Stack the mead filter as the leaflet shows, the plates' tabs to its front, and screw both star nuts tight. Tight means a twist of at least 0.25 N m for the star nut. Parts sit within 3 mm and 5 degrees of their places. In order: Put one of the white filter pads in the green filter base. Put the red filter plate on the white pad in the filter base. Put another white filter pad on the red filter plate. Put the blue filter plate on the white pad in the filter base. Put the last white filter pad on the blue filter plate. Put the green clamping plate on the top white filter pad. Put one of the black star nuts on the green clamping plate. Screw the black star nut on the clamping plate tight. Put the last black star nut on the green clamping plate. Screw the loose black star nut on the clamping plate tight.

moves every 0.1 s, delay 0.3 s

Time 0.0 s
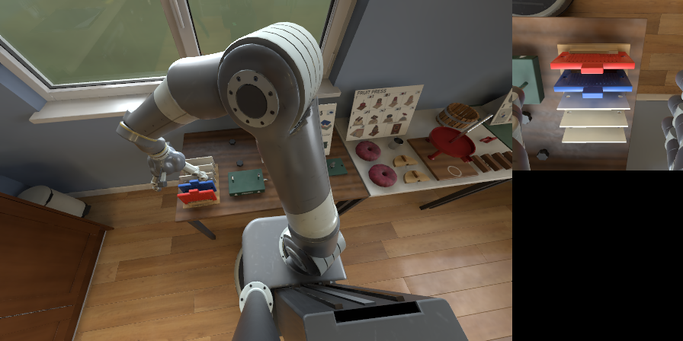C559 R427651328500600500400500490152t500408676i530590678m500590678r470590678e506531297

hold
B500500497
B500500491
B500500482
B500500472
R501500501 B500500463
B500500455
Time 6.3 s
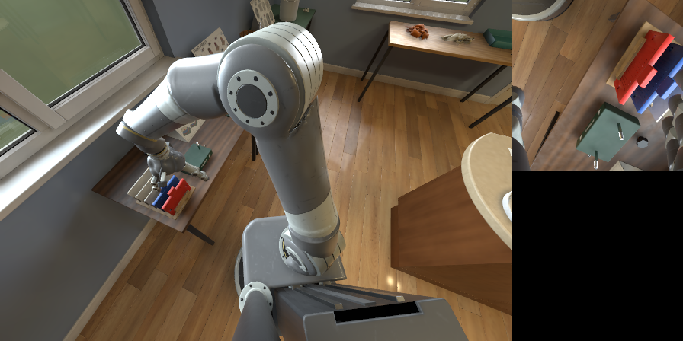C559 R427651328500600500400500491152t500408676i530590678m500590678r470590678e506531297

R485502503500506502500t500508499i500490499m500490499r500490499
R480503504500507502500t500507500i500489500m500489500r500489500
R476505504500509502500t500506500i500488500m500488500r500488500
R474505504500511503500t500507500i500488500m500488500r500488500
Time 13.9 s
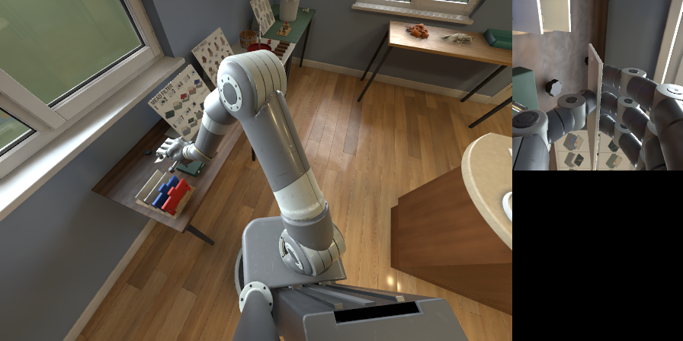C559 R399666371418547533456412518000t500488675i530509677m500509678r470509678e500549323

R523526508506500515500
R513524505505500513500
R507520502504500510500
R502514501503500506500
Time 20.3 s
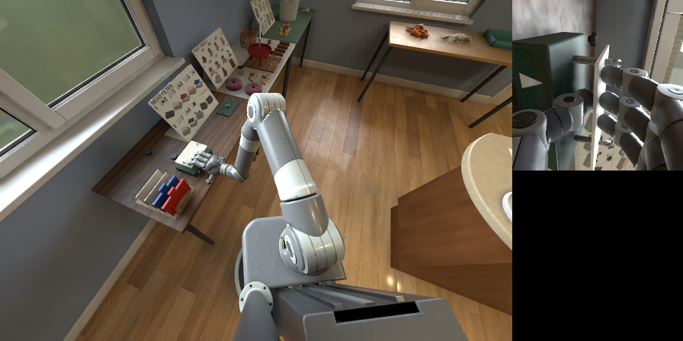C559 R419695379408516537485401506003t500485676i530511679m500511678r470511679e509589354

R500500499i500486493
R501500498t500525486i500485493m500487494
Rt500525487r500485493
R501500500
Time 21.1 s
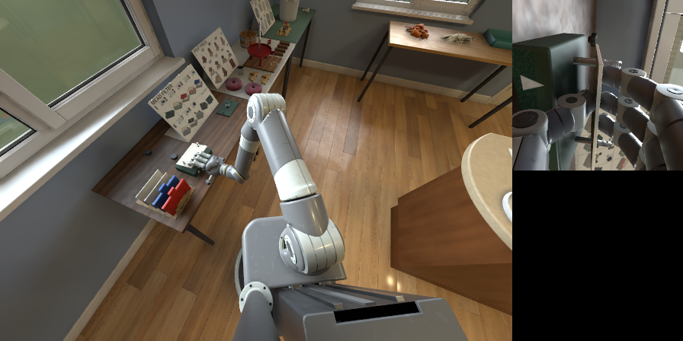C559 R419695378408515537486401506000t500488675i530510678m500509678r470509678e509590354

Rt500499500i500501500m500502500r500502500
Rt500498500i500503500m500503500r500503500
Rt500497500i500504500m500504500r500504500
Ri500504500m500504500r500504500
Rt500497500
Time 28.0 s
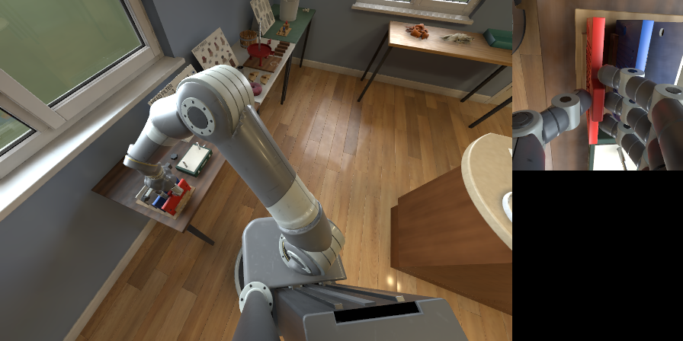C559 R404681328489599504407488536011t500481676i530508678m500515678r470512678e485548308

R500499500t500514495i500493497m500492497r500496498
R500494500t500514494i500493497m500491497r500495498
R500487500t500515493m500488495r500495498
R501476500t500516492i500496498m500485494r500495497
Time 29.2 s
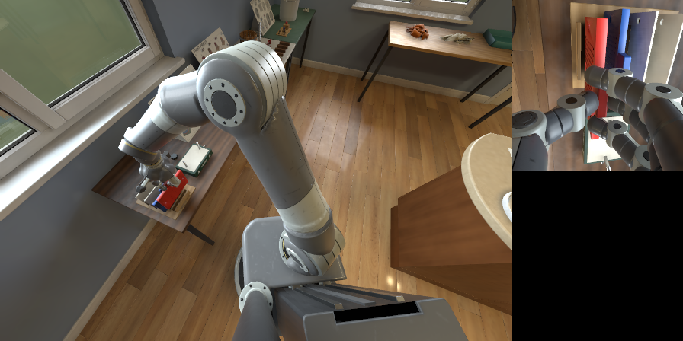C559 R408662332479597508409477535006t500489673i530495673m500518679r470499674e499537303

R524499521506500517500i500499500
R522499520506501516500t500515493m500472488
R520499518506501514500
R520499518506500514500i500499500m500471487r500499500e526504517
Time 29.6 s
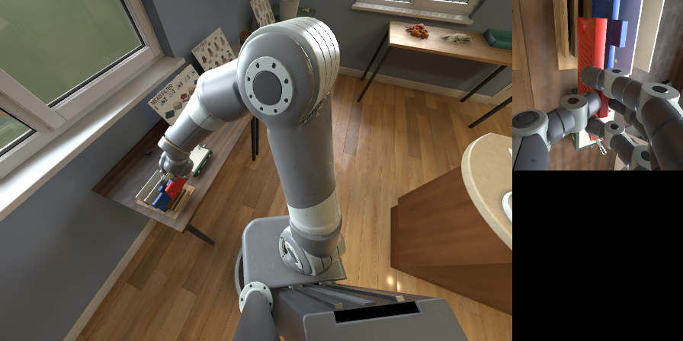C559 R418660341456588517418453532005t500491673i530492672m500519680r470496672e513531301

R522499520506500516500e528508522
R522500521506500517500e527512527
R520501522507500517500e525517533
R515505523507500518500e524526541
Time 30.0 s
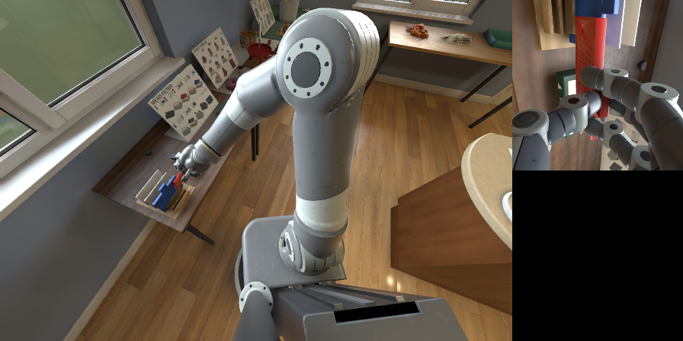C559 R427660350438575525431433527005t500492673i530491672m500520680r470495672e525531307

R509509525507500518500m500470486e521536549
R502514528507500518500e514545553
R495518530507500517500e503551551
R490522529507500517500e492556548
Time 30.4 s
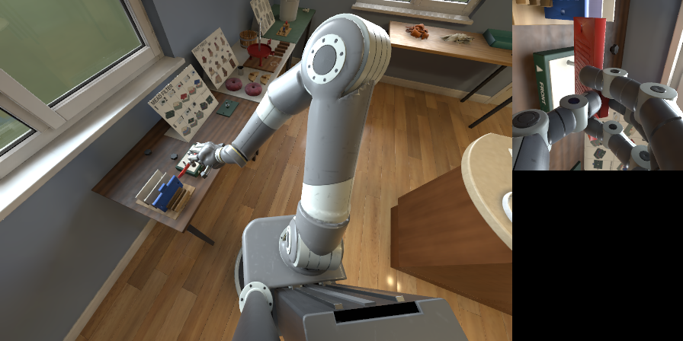C559 R435660360422554532450416520005t500492673i530490672m500520680r470494672e537538321

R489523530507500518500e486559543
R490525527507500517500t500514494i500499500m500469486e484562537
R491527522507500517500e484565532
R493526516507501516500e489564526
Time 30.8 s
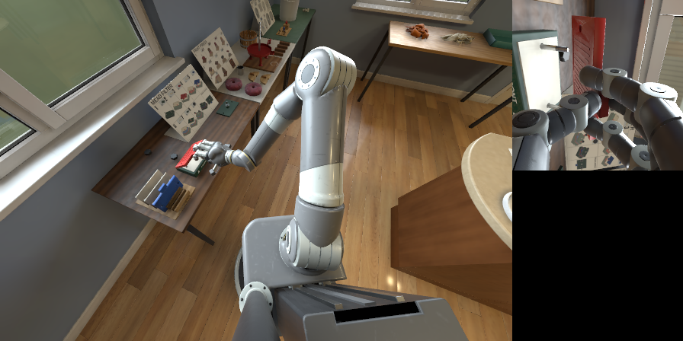C559 R433667373411528536474404511005t500492673i530490672m500520680r470494672e538559343

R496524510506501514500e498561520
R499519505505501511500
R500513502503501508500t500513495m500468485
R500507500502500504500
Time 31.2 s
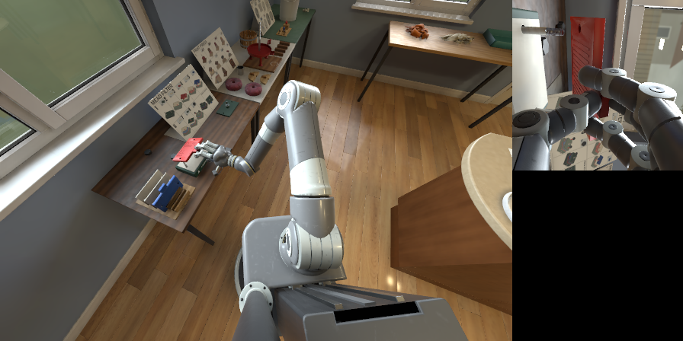C559 R429678383407502537499400501005t500492673i530490672m500520681r470494672e532586357

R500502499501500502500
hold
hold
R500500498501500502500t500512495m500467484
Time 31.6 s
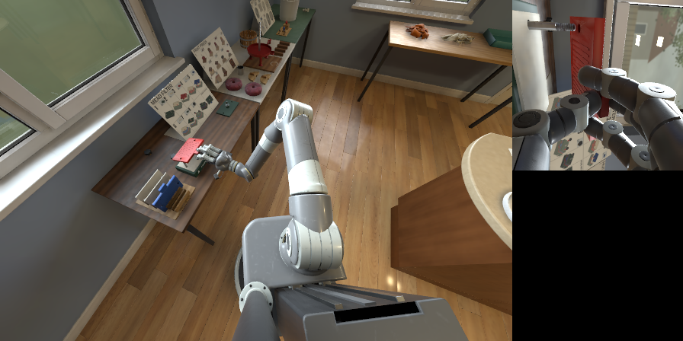C559 R429684385408489537510401496005t500492673i530490672m500520681r470494672e533602361

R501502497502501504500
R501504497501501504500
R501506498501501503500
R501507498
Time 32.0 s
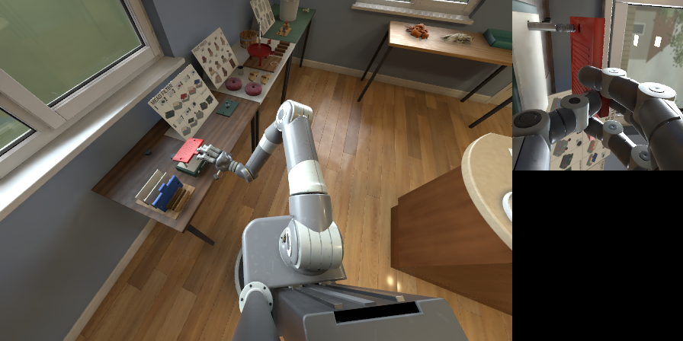C559 R429684384408487537512401495005t500492673i530490672m500520681r470494672e534604361

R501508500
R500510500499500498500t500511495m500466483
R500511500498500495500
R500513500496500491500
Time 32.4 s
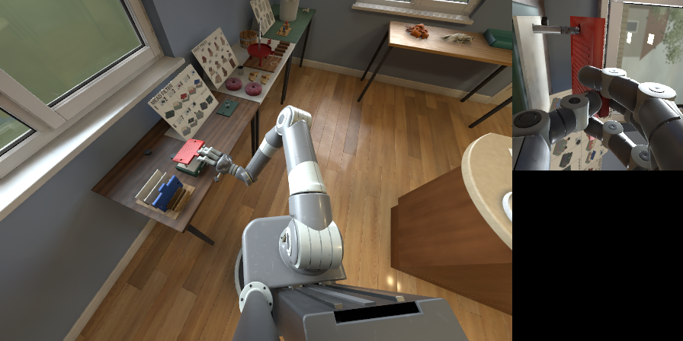C559 R429687383409483538516401493005t500492673i530490672m500520681r470494672e535610362

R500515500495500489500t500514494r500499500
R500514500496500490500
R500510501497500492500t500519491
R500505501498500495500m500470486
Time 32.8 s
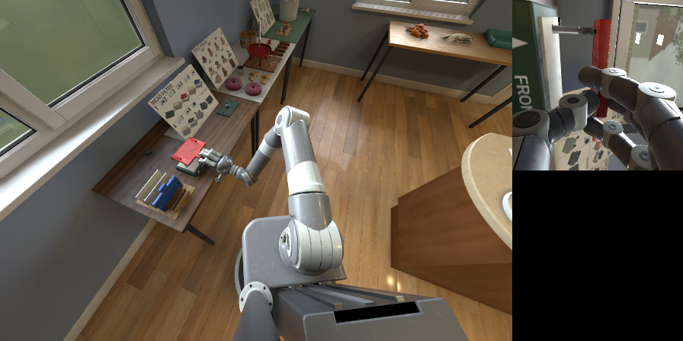C559 R429692383408491539509400496006t500489675i530490672m500518679r470494672e533608362

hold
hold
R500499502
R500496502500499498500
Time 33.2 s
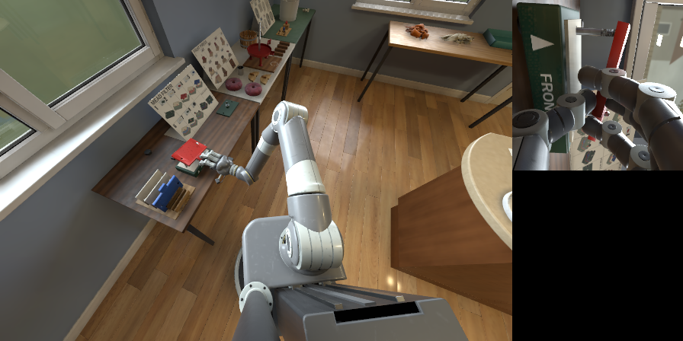C559 R429696383408502539498400501007t500487676i530490672m500517678r470493672e530603361

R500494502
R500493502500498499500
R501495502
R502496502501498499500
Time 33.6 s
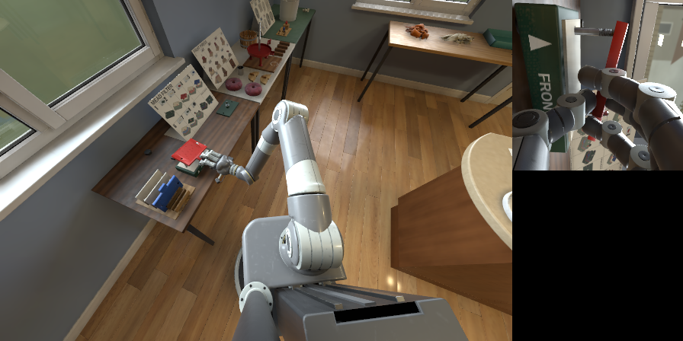C559 R429695383408503538498400501007t500487676i530490672m500517678r470493672e530602361

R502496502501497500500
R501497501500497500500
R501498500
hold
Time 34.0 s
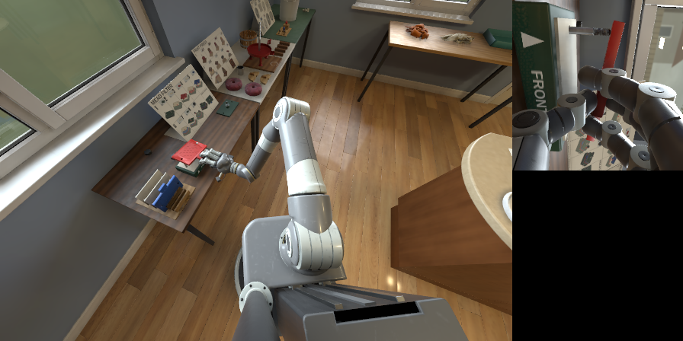C559 R430693383407503536497400502006t500488676i530490672m500517679r470493672e530599360

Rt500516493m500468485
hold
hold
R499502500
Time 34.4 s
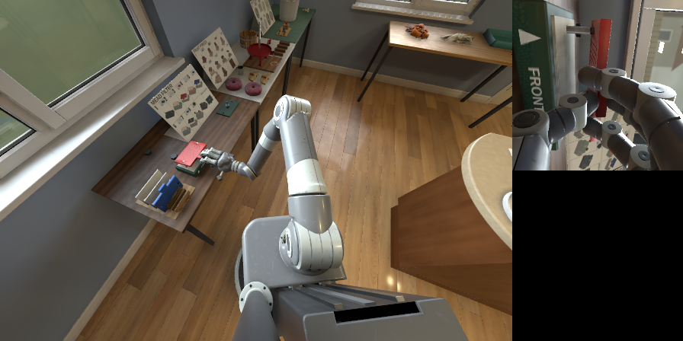C559 R431692383406504534497400502005t500490675i530490672m500518679r470493672e531597360

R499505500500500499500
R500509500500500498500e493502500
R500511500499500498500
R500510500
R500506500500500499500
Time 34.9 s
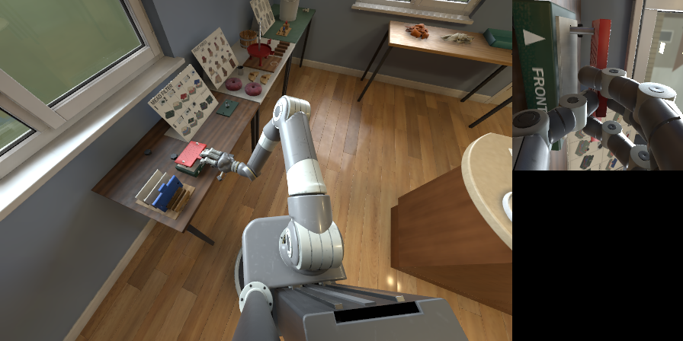C559 R431694383406504534496400501005t500489675i530490672m500518679r470493672e530598360

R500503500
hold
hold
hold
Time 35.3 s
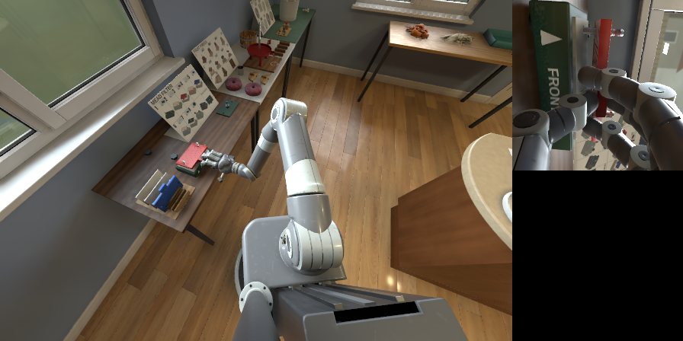C559 R431697383406506534494400502005t500489675i530490672m500518679r470493672e528600360

Rt500508497m500483493
Rt500501500m500499500
Rt500498500i500502500m500501500r500502500
R499500500t500497500i500503501m500502500r500503501
R499500500t500496499i500505500m500503499r500505500
Rt500492500i500515503m500506499r500514503
Rt500491500i500518504m500503499r500517504
Ri500519505m500499499r500516505
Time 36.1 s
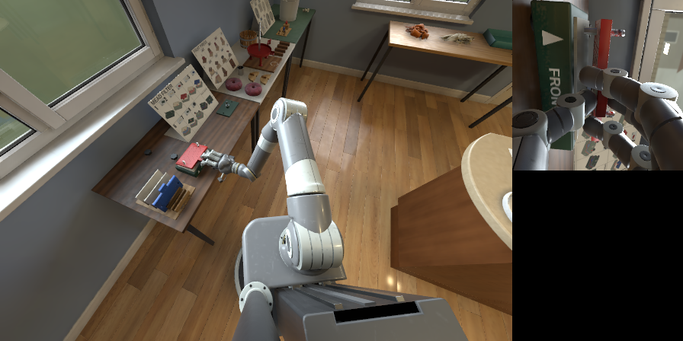C559 R431698383406507534494400502011t500487676i530491672m500520680r470495672e528600360

Rt500495500i500514503m500495499r500511503
Ri500509502m500494499r500507502
R501501500499500499500t500499500i500506501
R502502499499500497500i500503501
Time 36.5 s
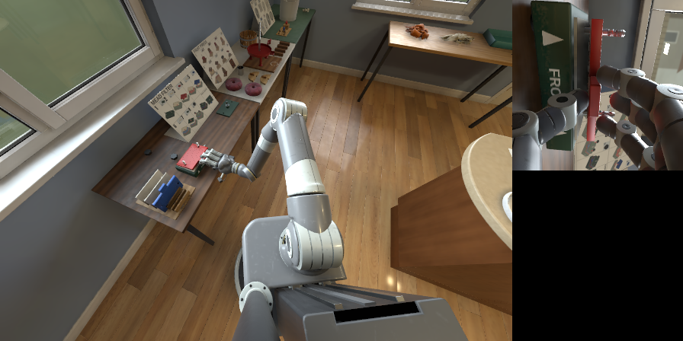C559 R431698383406507534494400502022t500478676i530510676m500523679r470512676e528600360

R504503498499500496500t500501500
R507504497498500496500t500502500m500499500
R509504497498500496500t500503500
R510502496
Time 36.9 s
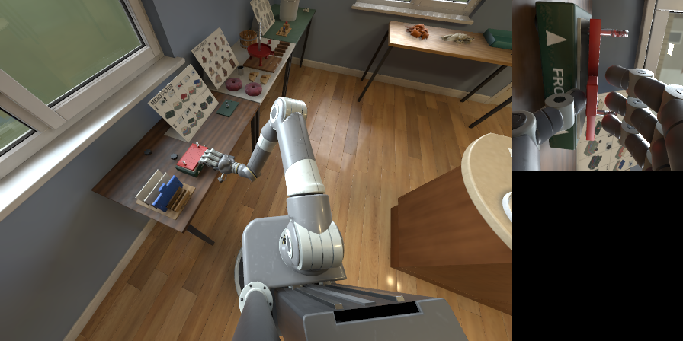C559 R431698383406510534491400503019t500476676i530517678m500518678r470517677e528599360

R510500496t500503500
R508500497t500503500
R504500498t500502500
hold
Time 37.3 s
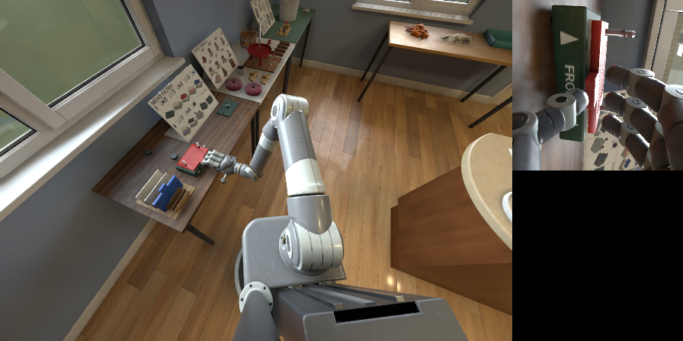C559 R435700381407514534487401505016t500478676i530517678m500517678r470517677e528596359

hold
R501494500500500499500t500499500i500501500m500501500r500502500
R500487500499500497500
R495479497498500494500
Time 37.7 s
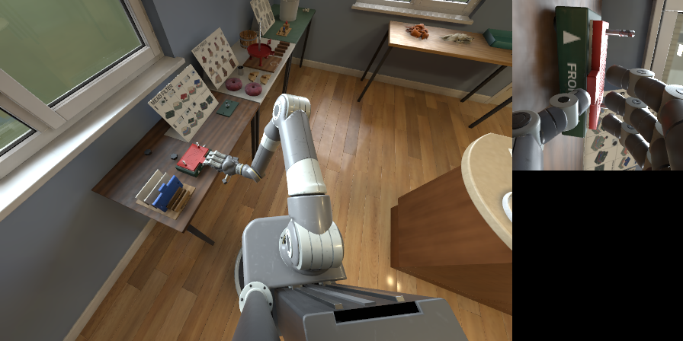C559 R437700381407514534487401505014t500480676i530517678m500517678r470517677e530595359

R488473494497500491500i500501500
R479471490496500488500
R471472485495500487500e467445465
R462477481495500487500
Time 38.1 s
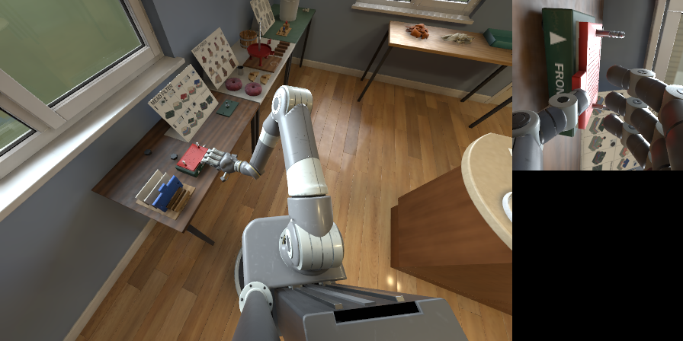C559 R435693380408521533480402507016t500479676i530518678m500518678r470518678e528587357

R455481479495500487500
R454483478495501487500
R454484477496501487500
R454484476496501487500
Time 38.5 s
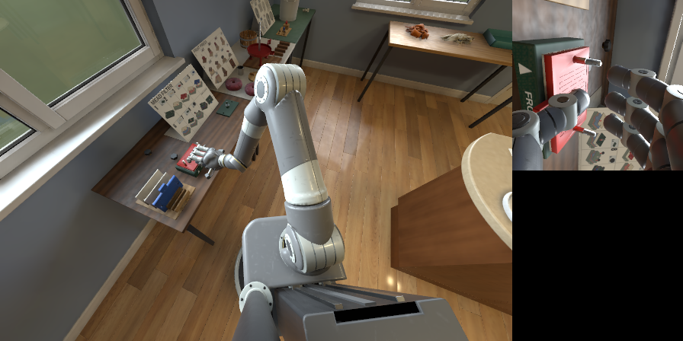C559 R421682373414540531462409514016t500479676i530518678m500518678r470519678e515564343

R454484477495500487500
R455484477495500487500
R456484477495501487500
R460487476495501486500
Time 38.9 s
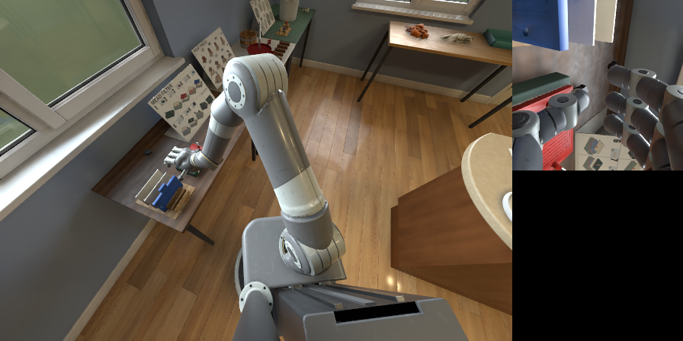C559 R401676363424558528445419520016t500479676i530519678m500518678r470519678e501551326

R464490475495500485500
R470493475494500484500
R475496474494501483500
R477498474494501483500
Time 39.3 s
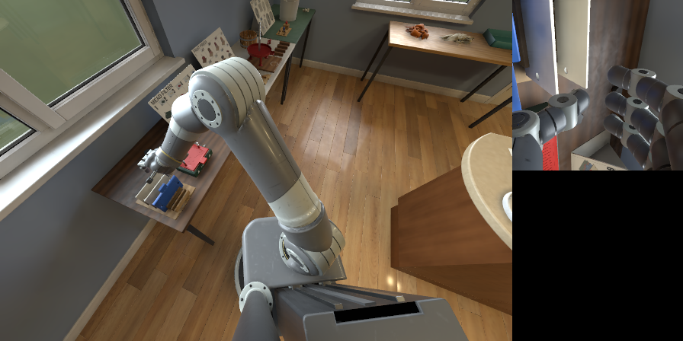C559 R382670352437574523430433526016t500479676i530519678m500518678r470519678e490547312

R479500474494500483500
R483505478494500482500
R486510483494501483500
R490515489494501485500
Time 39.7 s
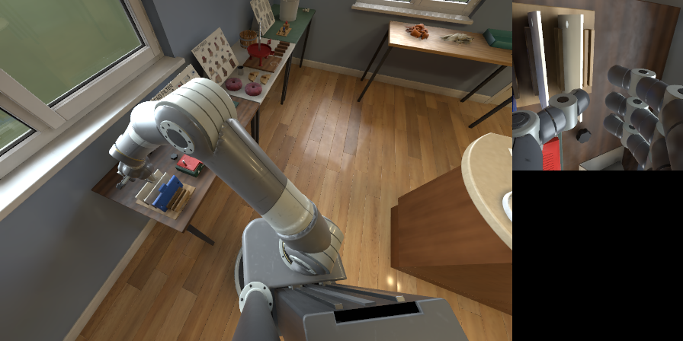C559 R371669340458590516416455532016t500479676i530519678m500518678r470519678e478550302

R494517494495500487500
R498514498496500491500
R500509499498500495500
R501504500499500498500
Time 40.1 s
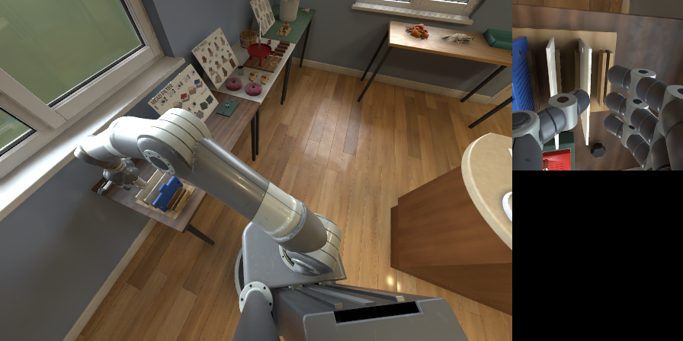C559 R366674333482598507408480535016t500479676i530519678m500518678r470519678e466563300

hold
R500500500
hold
R500500500
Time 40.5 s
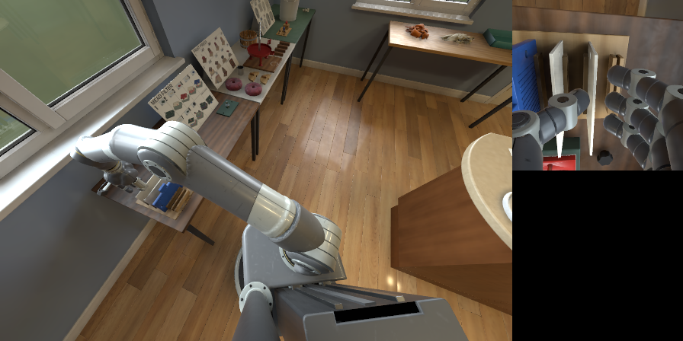C559 R366677333489599504407488535016t500479676i530519678m500518678r470519678e460571301

R500504500
R500509500
R500514500
R500518500500501500500
R500516500
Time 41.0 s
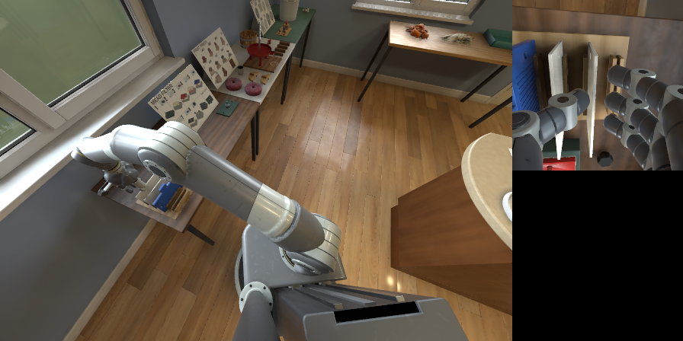C559 R366679333489599504407488535016t500479676i530519678m500518678r470519678e460571301

R500511500
hold
R501501500
hold
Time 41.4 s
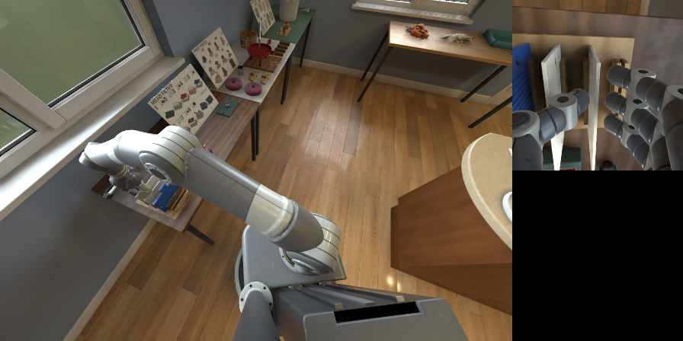C559 R366686333489599504408488536016t500479676i530519678m500518678r470519678e459575301

hold
R500500500t500505500i500495500m500495500r500496500
hold
Rt500505500i500495500
Rt500505500i500495500m500495500r500496500
Rt500505500i500495500m500495500r500496500
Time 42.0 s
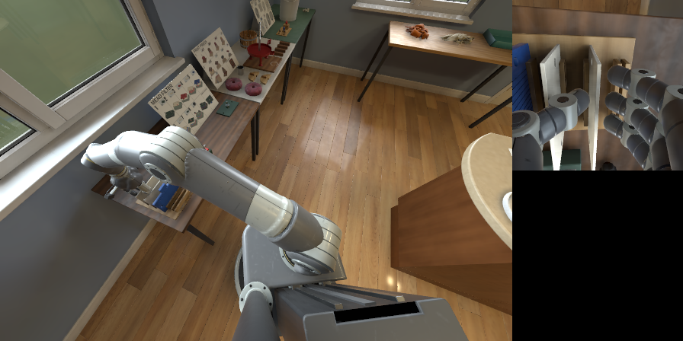C559 R366686333489599504408488536015t500480676i530518678m500518678r470518678e458575302

Rt500505500i500495500
Rt500505500i500495500m500495500r500496501
Rt500499500i500500499m500500499r500496501
Rt500499499i500500499m500500499r500495500
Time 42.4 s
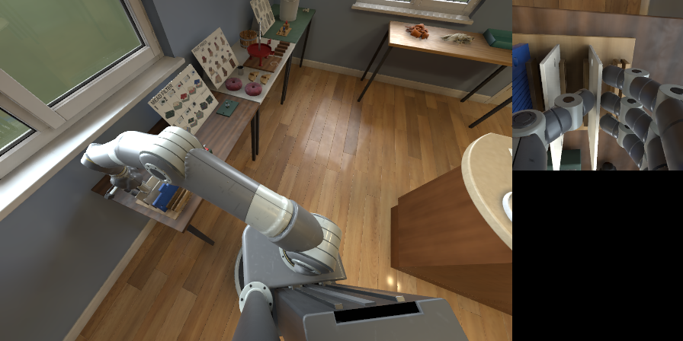C559 R366686333489599504408488536003t500486676i530512678m500512678r470513678e458575302

Rt500507497i500496498m500496498r500498498
Rt500518492i500490497m500491497r500494496
Rt500527487i500485495m500486495r500490495
R500497500t500528485i500485494m500485494r500487494
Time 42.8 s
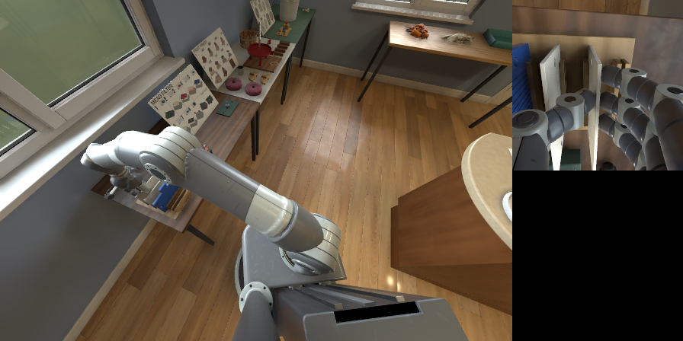C559 R366686333489599504408488536002t500485677i530511678m500511678r470510679e458575302

R500491500i500485493
R501482501i500485493
R501473501t500526486
R504468506501500502500
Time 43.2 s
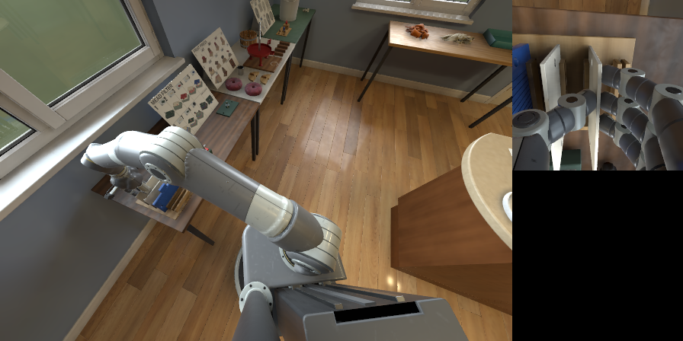C559 R366686333489599504408488536000t500488676i530509678m500509678r470510678e458575301

R509468513502500505500
R515473522503500508500
R520481530504500510500
R525489537505500513500
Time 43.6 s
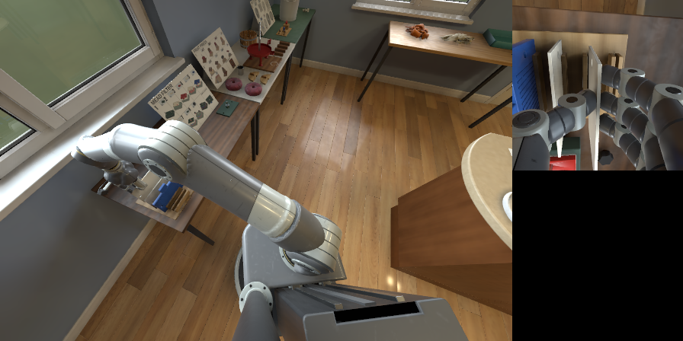C559 R366676334487599505408486536000t500488676i530509678m500509678r470510678e462569301

R528494541506500515500
R529496542506500515500
R529496542506500515500
R528498539506500516500
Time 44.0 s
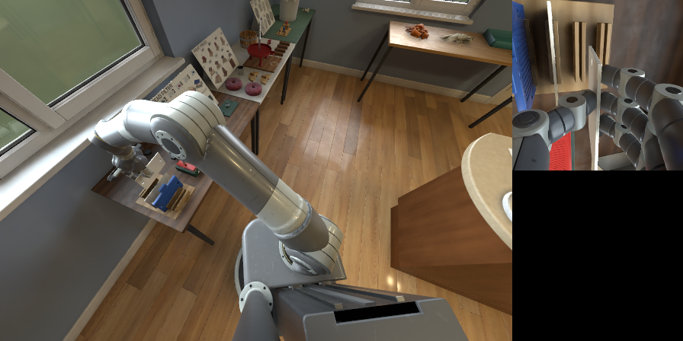C559 R374667347472595511411470535000t500488676i530509678m500509678r470510678e475555305

R528500535506500516500
R527503527506500516500
R527507519506500516500
R526510512506500516500
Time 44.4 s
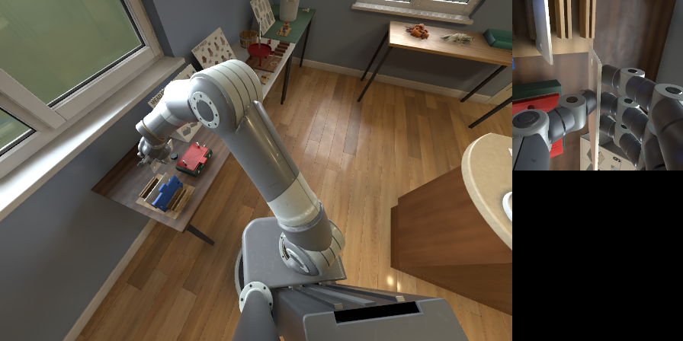C559 R386665365450585520421447531000t500488676i530509678m500509678r470510678e491548315

R525512507506500517500
R525514503506499517500
R525514503506499517500
R525513503506500518500e537538536
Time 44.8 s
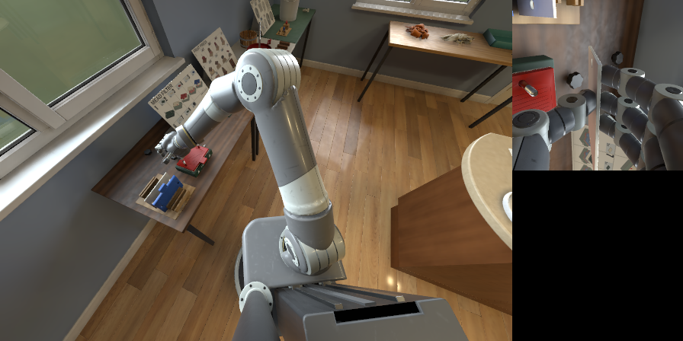C559 R398667375432568528436427525000t500488676i530509678m500509678r470510678e509550329

R524514503507500518500e536545534
R522516502507500517500i500485493m500484493
R520518502506500517500
R516519502506499517500
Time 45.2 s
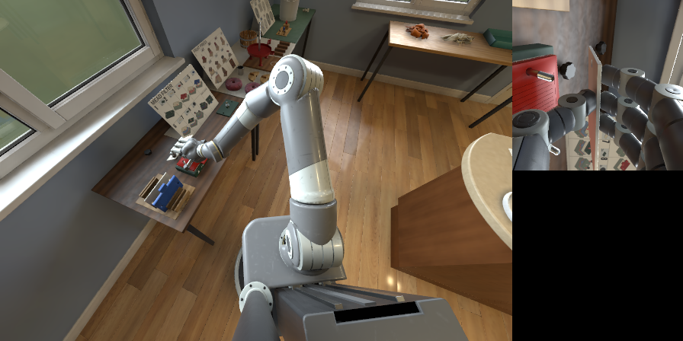C559 R409672377418546533457411517000t500488676i530509678m500509678r470510678e526563345

R511520501506499515500
R507518500504500511500
R503515499503500507500
R501510500502500505500
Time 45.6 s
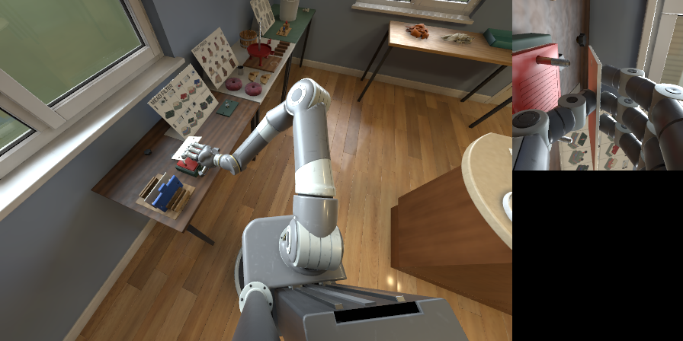C559 R417678378409521537481402508000t500488676i530509678m500509678r470510678e541586357

R500505500
hold
hold
R500503500
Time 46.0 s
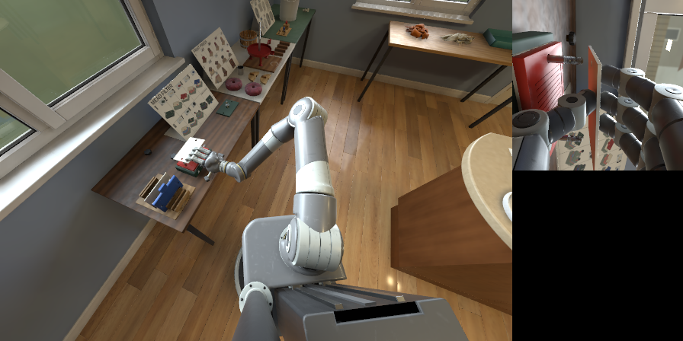C559 R419684378408507537493400503000t500488676i530509678m500509678r470510678e545602361

R500505499500499500500
R500507499
R500509499500499499500
R500510499499499498500
